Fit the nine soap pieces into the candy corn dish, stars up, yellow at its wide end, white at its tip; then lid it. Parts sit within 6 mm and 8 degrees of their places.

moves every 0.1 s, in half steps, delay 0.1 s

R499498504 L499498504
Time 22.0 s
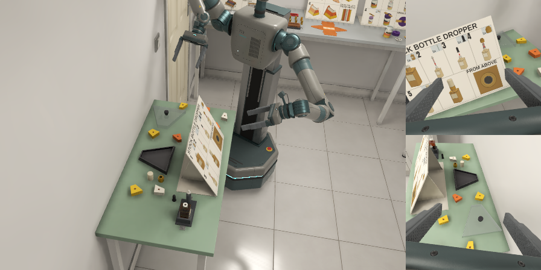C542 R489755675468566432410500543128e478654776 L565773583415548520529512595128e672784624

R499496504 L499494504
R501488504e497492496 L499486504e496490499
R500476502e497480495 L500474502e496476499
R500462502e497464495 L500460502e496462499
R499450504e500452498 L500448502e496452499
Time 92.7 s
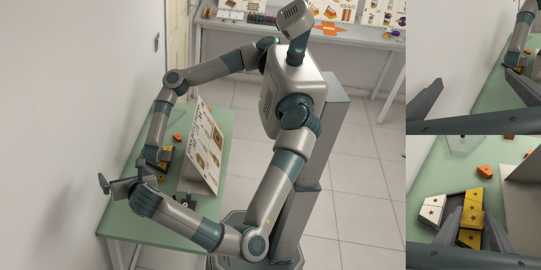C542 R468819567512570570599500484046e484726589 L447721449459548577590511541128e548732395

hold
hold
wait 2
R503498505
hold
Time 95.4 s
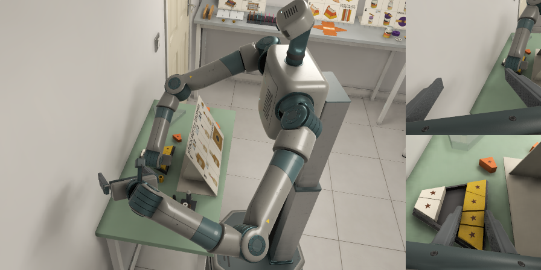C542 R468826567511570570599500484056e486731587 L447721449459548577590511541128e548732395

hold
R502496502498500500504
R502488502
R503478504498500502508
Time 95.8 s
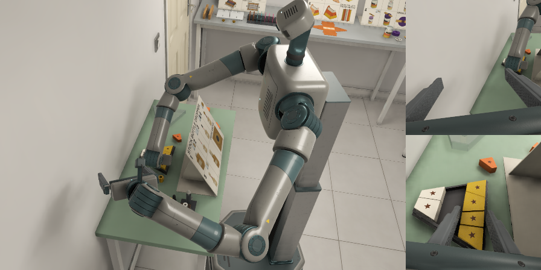C542 R468826568511570570599500485058e486731587 L447721449459548577590511541128e548732395

R507470515500508500500
R512468530500518500500
R520474557498534500500e488482562
R527482580496548501500
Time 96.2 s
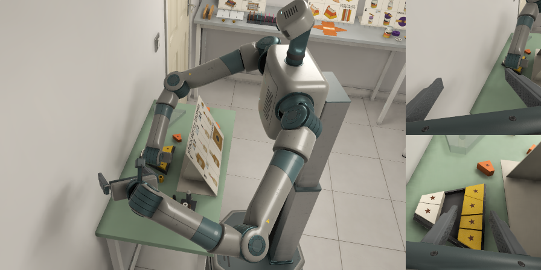C542 R469822570515571569598500479066e484728593 L447721448459548577590511541128e548732395

R534490597494560501500
R540496604494566501500
R542498606495570503500
R542500604496572503500
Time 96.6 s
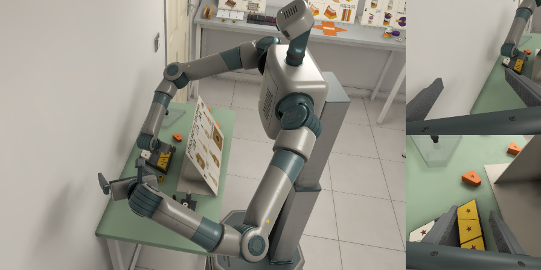C542 R473821583532573561589500453066e483727608 L446721449459548577590511541128e548732395

R541498600496572503500e527496631
R542498595496570503500
R539498588497566505500
R537496578497560505500
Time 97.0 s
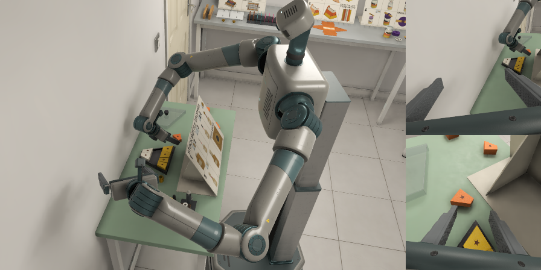C542 R480821599551575542564500423066e487726631 L447721449459548577590512541128e548732395

R531496563498548502500
R524496546498538502500
R514496528
R507496513500512500500
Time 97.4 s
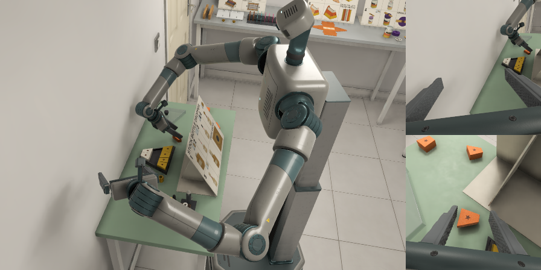C542 R485821610560576525538500408066e494725647 L447721449459548577590512541128e548732395

hold
R502498502500502500500
hold
hold
